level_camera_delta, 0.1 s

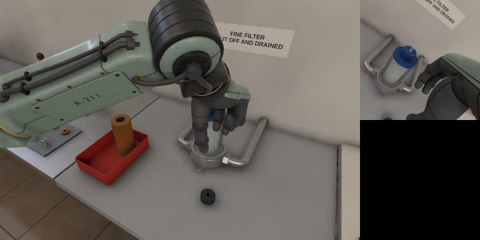R 63 297 352, 1 100 1, 60 -1 80, 53, tips 19 20 148, 31 92 150, 9 92 150, -13 48 79. Camera 504, -1 59 81, 100 2 0

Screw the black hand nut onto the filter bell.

R499550487500491501501t500499500m500500500r500500500
